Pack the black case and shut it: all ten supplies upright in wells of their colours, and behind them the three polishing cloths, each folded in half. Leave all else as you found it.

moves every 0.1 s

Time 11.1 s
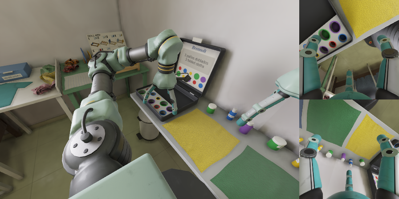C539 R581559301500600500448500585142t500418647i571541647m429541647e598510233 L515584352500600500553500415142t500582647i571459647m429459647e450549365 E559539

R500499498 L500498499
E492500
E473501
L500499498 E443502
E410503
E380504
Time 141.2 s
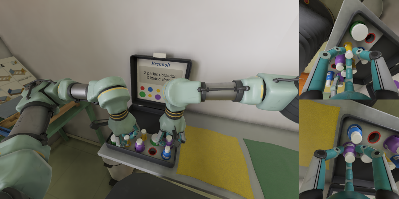C536 R519604321500600500415500553034t500476647i523513647m478513647e584534296 L476601321502599511432493573021t500518646i516491647m484491646e409555332 E520536

Rt500495500i504502500m496502500 Lt500507500i506496500m494497500
Rt500496500 Lt500505500m495497500
Ri501501500
Lt500501500
hold
hold
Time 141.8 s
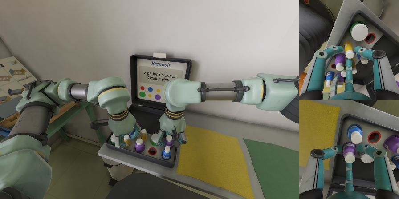C536 R519605321500600500415500553043t500471647i526515647m474515647e584534296 L476601321502599511432493573034t500525646i522487647m479488646e409555332 E520536

hold
R500495498 L500497499
R500490498 L500495499
R500480498 L500492499
R501470499 L501488498
R504458501 L501483498
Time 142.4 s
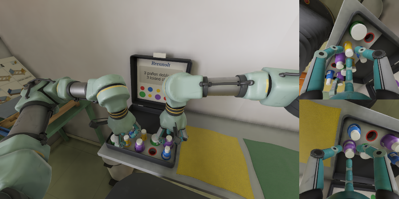C536 R519599321500600500415500553043t500471647i526515647m474515647e584530295 L476598321502599511432493573034t500525646i522487647m479488646e408554331 E520536

R507452504500499500500e502474490 L501479499
R512457508500495500500 L501474500
R515468511500489500500 L502471501
R516481512500483500500 L504469507
R517490513500479500500 L506470513
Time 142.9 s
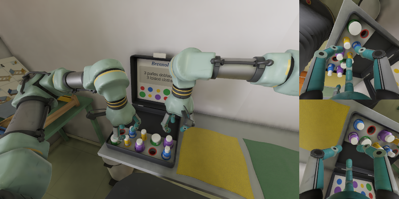C536 R524586325500600500410500543043t500471647i526515647m474515647e586524292 L476589323502599512432493573034t500525646i522487647m479488646e410548332 E520536

R518495514500477500500 L509475521501500500500
R521497517500477500500 L511482526501500499500
R523498519500476500500 L513489531
R525498520501476500500 L513493533502500499500
R525498520501476500500 L514495534
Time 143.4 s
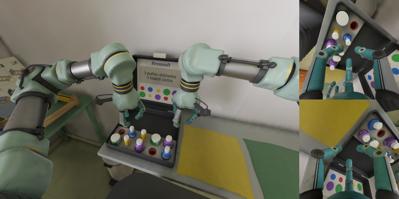C536 R532585332499600500401499512043t500471647i526515647m474515647e590529292 L480583334503599512432493573034t500525646i522487647m479488646e411544332 E520536

R526498520501476500500 L514496534502500499500
R525498519500476500500 L514496533
R525498520500476499500 L514496533502500499500
R525498520500477499500 L513496532
R525498520501477500500 L513496530
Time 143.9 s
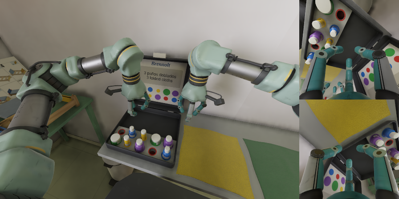C536 R542584340500600499402500480043t500471647i526515647m474515647e592535292 L486582347504599514432493573034t500525646i522487647m479488646e416542334 E520536

R525498519501477500500 L512496527
R524498518501477500500 L510497523501500499500
R522498516500479500500 L509497519
R518498514500483500500 L506497515
R513498510500487500500 L505498511501500500500
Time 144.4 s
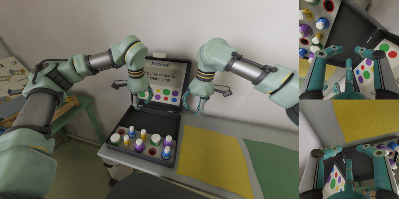C536 R550584348499600499411499454043t500471647i526515647m474515647e592540293 L489581356505599514432493573034t500525646i522487647m479488646e419542335 E520536

R509499506501491500500 L503498506
R506499503 L502498503501500500500
hold
hold
hold
hold
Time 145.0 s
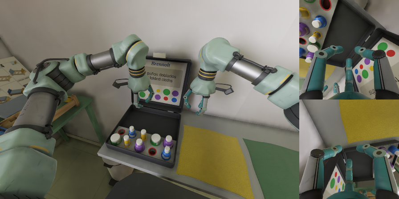C536 R552584349499600500414500448043t500471647i526515647m474515647e592541293 L490581358505599515432492573034t500525646i522487647m479488646e420541335 E520536

B500499500
B500494500
B500487500
R502498497500500500500 B500480501
B501474501
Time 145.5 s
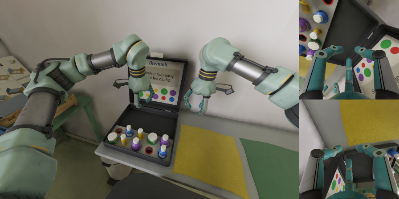C537 R555585346500600500415500448043t500471647i526515647m474515647e596543291 L493583354505599515431492572034t500525646i522487647m479488646e423542332 E520536

B501467501
L501499499 B501460500
B500454501
B501449501
R501499498 B501444501
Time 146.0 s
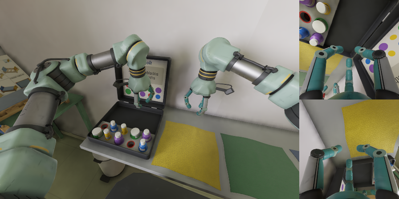C537 R555584347500600500414500449043t500471647i526515647m474515647e594541293 L493581356505599515432492573034t500525646i522487647m479488646e422541335 E520536

B501439501
B501435501
B501431501
B501428501
B501426502
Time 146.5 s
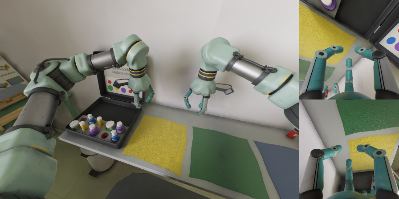C537 R552583345500600500414500449043t500471647i526515647m474515647e589541290 L490581354505599515432492573034t500525646i522487647m479488646e417541333 E520536

B502424502
B502422501
B501422501
B501422501
B501423502
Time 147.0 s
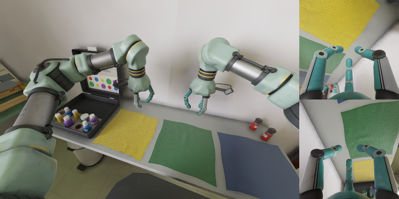C537 R555586346500600500414500449043t500471647i526515647m474515647e592543292 L493583355505599515432492573034t500525646i522487647m479488646e420543334 E520536

B502424502
B501427501
B501429501
B501432501
B501436501
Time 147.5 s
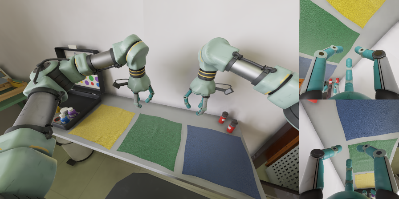C536 R556584347500600500414500449043t500471647i526515647m474515647e593541293 L494581356505599515432492573034t500525646i522487647m479488646e421541335 E520536

B501440501
B501445501
B501450501
B501456501
B501462501
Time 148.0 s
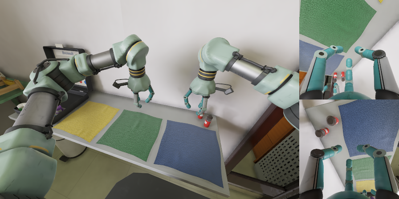C536 R558582347499600500414500448043t500471647i526515647m474515647e596539293 L496579355505599515432492572034t500525646i522487647m479488646e424539334 E520536

B501469501
B500475500
B500482500
B500489500
hold
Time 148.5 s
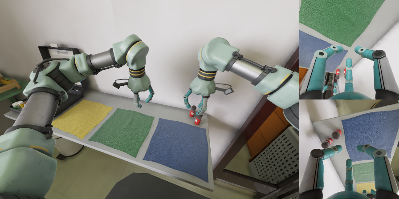C536 R552585349499600500414500448043t500471647i526515647m474515647e592542293 L490582357505599515432492573034t500525646i522487647m479488646e420542335 E520536

hold
hold
hold
hold
hold
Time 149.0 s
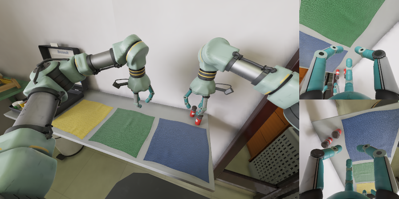C536 R552582350500600500414500449043t500471647i526515647m474515647e593540294 L490580359505599515432492573034t500525646i522487647m479488646e421540336 E520536

hold
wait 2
R502499499
R505500500
R510501503
R514503505500501500500
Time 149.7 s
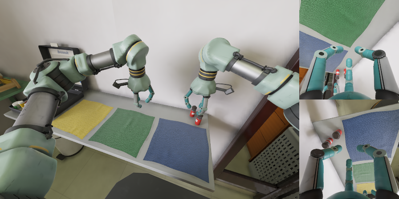C536 R553583351500600500414500449043t500471647i526515647m474515647e593540294 L490580359505599515432492573034t500525646i522487647m479488646e421540336 E520536

R520504508
R524506510500502500500
R525510512
R523514511
R517517509501501499500
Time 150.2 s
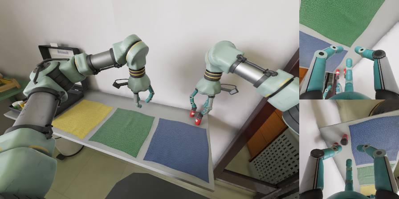C536 R561586355500600500413499450043t500471647i526515647m474515647e594543295 L490580359505599515432492573034t500525646i522487647m479488646e421540336 E520536

R511517506
R506515503
R503510501
R501505499500500500500
hold
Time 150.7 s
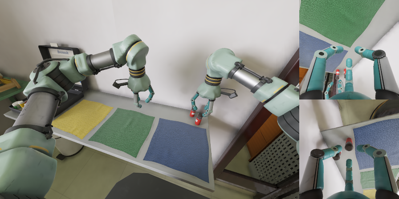C536 R564592357500600500413500451043t500471647i526515647m474515647e594548295 L490580359505599515432492573034t500525646i522487647m479488646e421540336 E520536

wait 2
R500500499
R500502499
R501505499
R501508498
R501511498
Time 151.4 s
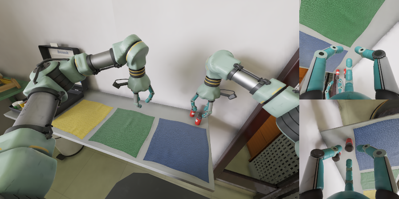C536 R564593357500600500413500451043t500471647i526515647m474515647e594549295 L490580359505599515432492573034t500525646i522487647m479488646e421540336 E520536

R500514498
R500516498
R500517498
R501517499
R501517499
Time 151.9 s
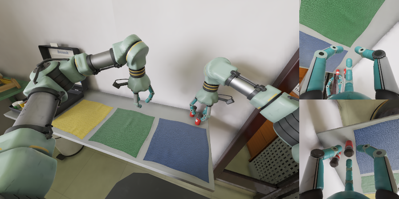C536 R564600357500600500413500451043t500471647i526515647m474515647e595553295 L490580359505599515432492573034t500525646i522487647m479488646e421540336 E520536

R501515499
R501513499
R500510498
R500506498
hold
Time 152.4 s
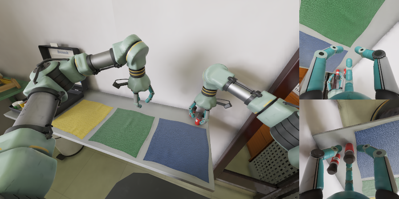C536 R564605357500600500413500451043t500471647i526515647m474515647e595557295 L490580359505599515432492573034t500525646i522487647m479488646e421540336 E520536

hold
hold
hold
Rt500505500i496497500m505497500
hold
Rt500505500i496497500m505497500
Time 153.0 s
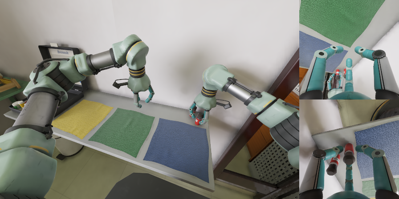C536 R564606357500600500413500451035t500475647i523513647m478513647e595558294 L490580359505599515432492573034t500525646i522487647m479488646e421540336 E520536

Rt500505500i495498500m505497500
Rt500505500i495498500m505497500
Rt500505500i495498500m505497500
Rt500505500i496497500m505497500
Rt500501500i496497500m501499500
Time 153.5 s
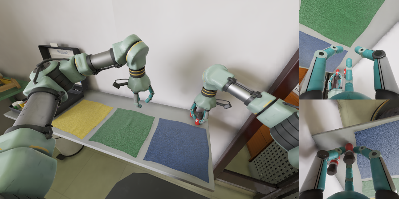C536 R564606357500600500413500451023t500481647i518510647m483510648e595558294 L490580359505599515432492573034t500525646i522487647m479488646e421540336 E520536

Rt500502499i498498499m503498498
Rt500505498i494496497m508495496
Rt500507497i492496496m510495495
Rm509495496
Rm508495496
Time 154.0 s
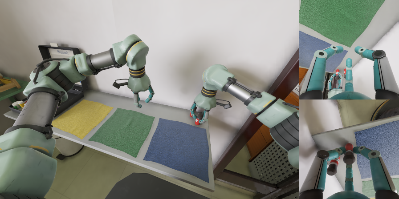C536 R564606357500600500413500451022t500481647i517510647m484509647e595558294 L490580359505599515432492573034t500525646i522487647m479488646e421540336 E520536

hold
hold
R500496499 L504499500t500506500i504497500m495497500
R501491499 L508499501
R501483499 L516500504500501499500t500504500i504498500
R501475498 L523500507
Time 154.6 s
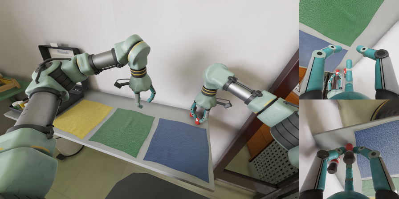C536 R564604357500600500413500451022t500481647i517510647m484509647e595556295 L492580359505599515432492573044t500530646i525485647m474485646e423540337 E520536

R500465498 L534501510501501499500
R501458496 L542502512501502499500
R503454489 L549503511
R506456481 L552503510501502499500
R509465469500504501500 L555503507501501499500
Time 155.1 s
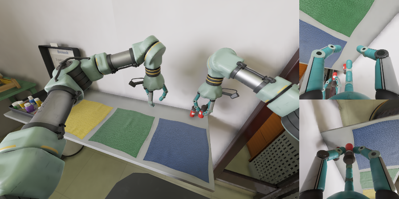C536 R565589355500600500413501451022t500481647i517510647m484509647e596546293 L508581364507599515434493574045t500530646i526485647m474485646e437540340 E520536

R512476459500508501500 L555503505
R514486453500511501500 L556503503
R515492450499511500500t500507497i491495496m509494496 L555503502
R515495449499510500500t500508496i490495495m510493495 L555503502
R514496448499510500500t500509496i489494494m511493494e534494468 L555504501
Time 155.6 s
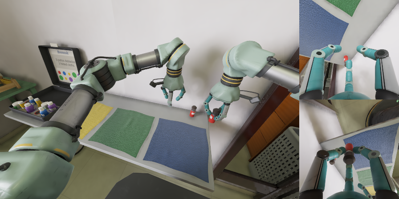C536 R570583339500600501408500461021t500482646i516510647m484509647e610539282 L529583366507599515434493575045t500530646i526485647m474485646e458539341 E520536

R514496448499509500500e533496467 L555505502
R514496449499509500500 L554507502
R514496450499509500500 L552510504
R513496452500509500500 L548514505
R511496457500508501500 L541516506
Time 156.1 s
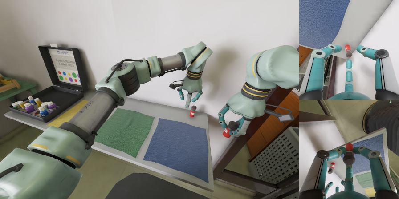C536 R575582319500600501404500473021t500482646i516510646m484509647e622536269 L550586368507599515434493575045t500530646i526485647m474485646e480541336 E520536

R509496463500507500500 L533516506
R506497473499505500500t500506498i493496497m507495497 L523513505
R503497481 L515509503
R501498489499502500500
Rm508495496 L503501500
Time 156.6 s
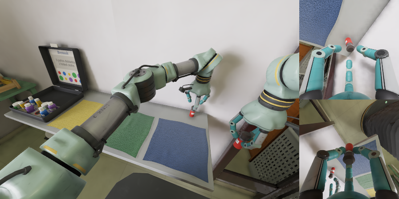C536 R578584307500600500402500480022t500481647i516510646m484509647e628537259 L560594368507599515434493574045t500530646i526485647m474485646e491546330 E520536

hold
hold
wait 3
L498499499
R497498500 L496499499
hold
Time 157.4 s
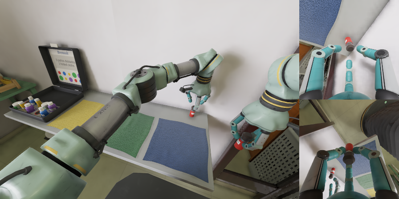C536 R578582308500600500402500480022t500481647i516510646m484509647e628534260 L560592370507598516434493575045t500530646i526485647m474485646e492544332 E520536

hold
hold
hold
L498500499
L498501499
L499504500
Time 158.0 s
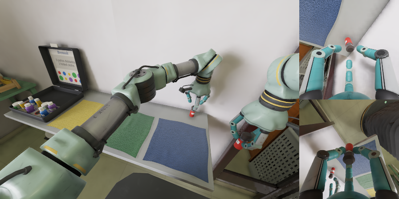C536 R578581309500600500402500480022t500481647i516510646m484509647e627534260 L560592370507598516434493575045t500530646i526485647m474485646e491544332 E520536

L499507500
L499512501
L499515501
L500517502
L500517502
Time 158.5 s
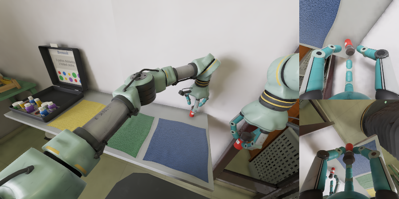C536 R578581309500600500402500480022t500481647i516510646m484509647e628534260 L560597371507598516434493575045t500530646i526485647m474485646e492547332 E520536

Rt500507497i494495497 L500517502500500499500
L499517501
L499515502
L499513501
L499509501
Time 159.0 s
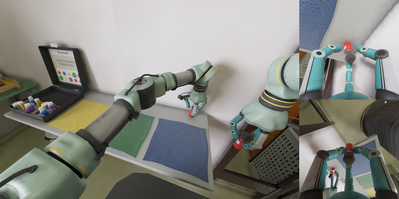C536 R578581309500600500402500480021t500481647i517509646m484509647e628534260 L560604372508598516434494575045t500530646i526485647m474485646e492551332 E520536

L500506500
hold
hold
hold
hold
Lt500496500i495503500m504502500
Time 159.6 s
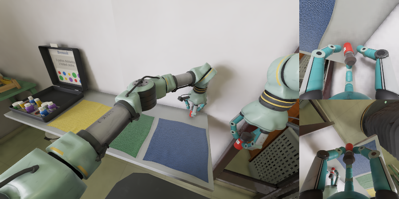C536 R578581309500600500402500480021t500481647i517509646m484509647e628534260 L561606372508598516434493575045t500530646i526485647m474485646e493552332 E520536

hold
Lt500496500m504502500
Lt500496500i495503500m504502500
Lt500496500i495503500m504502500
Lt500496500i495503500m504502500
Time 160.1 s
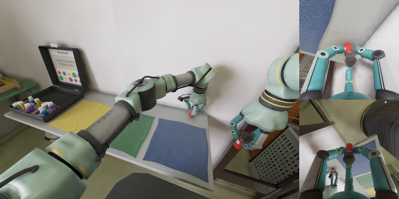C536 R578581309500600500402500480021t500481647i517509646m484509647e628534260 L561606372508598516434493575029t500523646i519489647m480488646e493552332 E520536

Lt500496500i495503500m504502500
Lt500496500i495503500m504502500
Lt500496500i495503499m504502500
Lt500499500i498501499m501501500
Lt500496498i494504496m505503497
L498499499t500493496i490506494m509506495
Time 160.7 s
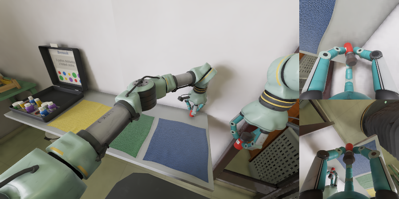C536 R578581309500600500402500480021t500481647i517509646m484509647e628534260 L561606372508598516434493575023t500520647i515491647m483490647e493552332 E520536

Lt500491496i488507494m511506494
Ri493497497m507495497 Lt500494498i492505497m507504497
hold
Lm506504497
Li492505496
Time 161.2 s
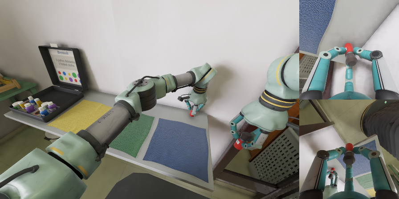C536 R578581309500600500402500480022t500482647i516510646m484509647e628534260 L561606372508598516434493575022t500520646i515491647m483490646e492553332 E520536

hold
hold
R497499499 L498495498
R495499499 L498490497
R491499498 L497481496
R488498497 L496472495
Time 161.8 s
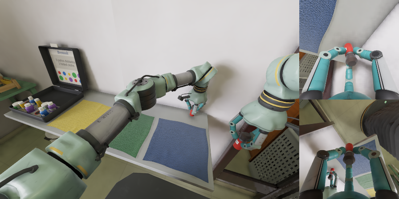C536 R577582308500600500402500480022t500482647i516510646m484509647e627534261 L561604372508598516434494575022t500520647i515492647m483490646e492551332 E520536

R483498495 L493461493
R478498494 L488455491
R472498494 L480457487500502500500e478479507
R468498494i494495497m508495496 L471466484500505500500
R464498495 L465478483500511500500
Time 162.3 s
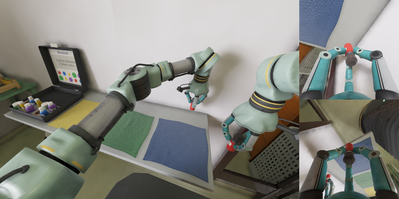C536 R569584305500600500402500480022t500482647i516510646m484509647e624534263 L556591367508598516435493576022t500520647i515492647m483490646e485545333 E520536

R462499496 L461486483500515501500
R461499497 L456492481500518501500t500493497i491506495m508504497
R460499498e477496526 L451494478500519501500t500494498i493505496m506503498
R460499500e475497527 L447495477500519501500t500493497i492505495m506504497
R460499501e473497527 L444495476500519501500i491506495m508505497
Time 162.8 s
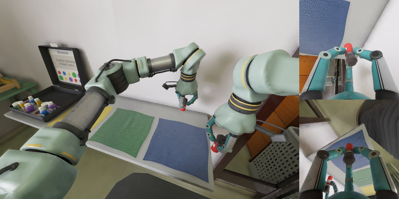C536 R555581306500600500402500480022t500481647i517510646m484509647e616528273 L540585361511598515453492588022t500520646i515492647m483490646e465541340 E520536

R460499503e472497526 L444496476500519501500t500492497i490507495m509505496
R461499504 L444496476500519501500t500492496i490507494m510506495
R461499505 L444495476500519501500
R461499505 L444495475500519501500
R461499505 L445495475500519501500m509505496
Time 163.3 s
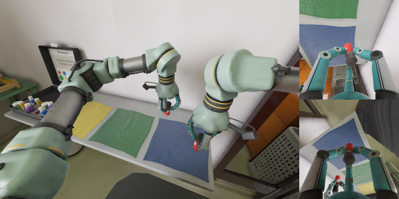C536 R540581308500600500402500480022t500481647i517510646m484509647e605526283 L518584352514598512477491597021t500520646i515492646m484490646e442541341 E520536

R461499505 L445495475500519501500
R463499505 L445495476499519501500
R465499505 L445495476500518501500
R468499504 L446495476500518501500t500494498i493504497m505504498
R472499503 L449495476500518501500
